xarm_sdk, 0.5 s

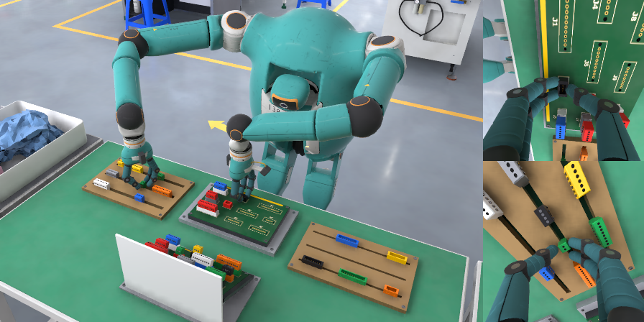R 478 -326 32, -5 0 -100, -87 49 4, 15, tips 0 -17 145, 12 15 147, -12 16 147. L 409 -27 47, -7 0 -100, 100 -1 -7, 8, tips 0 12 144, 12 -14 146, -12 -13 147. Base. Camera 1302 399 880, -73 -35 -58, -44 90 2
right.set_servo_cartesian([478.2, -325.9, 32.3, 177.7, -1.2, -119.2])
right.set_gripper_position(104)
right.move_thumb(0.0, -16.8, 145.4)
right.move_index(11.5, 15.5, 146.7)
right.move_middle(-11.5, 15.8, 146.5)
left.set_servo_cartesian([408.8, -27.3, 46.5, -176.2, -0.1, 89.3])
left.set_gripper_position(57)
left.move_thumb(0.0, 12.0, 144.3)
left.move_index(11.5, -13.8, 145.7)
left.move_middle(-11.5, -13.4, 146.6)
base.move(0.0, 0.0, 0.0)

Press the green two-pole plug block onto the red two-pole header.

right.set_servo_cartesian([479.2, -325.9, 32.3, 177.6, -1.2, -119.2])
right.set_gripper_position(51)
right.move_thumb(0.0, -15.2, 145.5)
right.move_index(11.5, 13.2, 146.8)
right.move_middle(-11.5, 6.5, 146.6)
left.set_servo_cartesian([407.7, -26.2, 36.5, -176.0, -0.3, 89.3])
left.set_gripper_position(0)
left.move_thumb(0.0, -10.7, 132.4)
left.move_index(11.5, 5.2, 137.7)
left.move_middle(-11.5, 7.0, 137.7)
